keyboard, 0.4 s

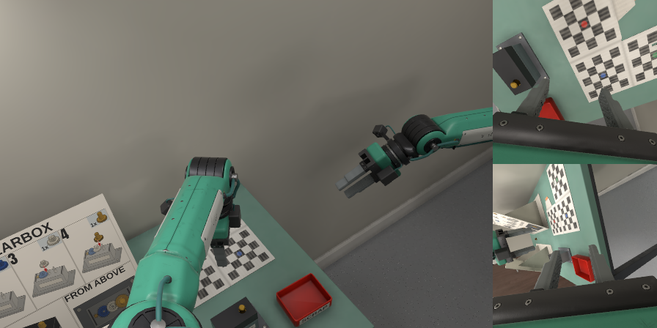R 180 732 678, -80 56 -20, 52 82 23, 40. L -106 736 535, 0 100 -1, 4 1 100, 72. Base. Camera 1681, -5 68 73, 100 8 0

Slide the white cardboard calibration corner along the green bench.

R> a10 f38 s6 k6 e3 j16 L> a10 f65 w23 q17
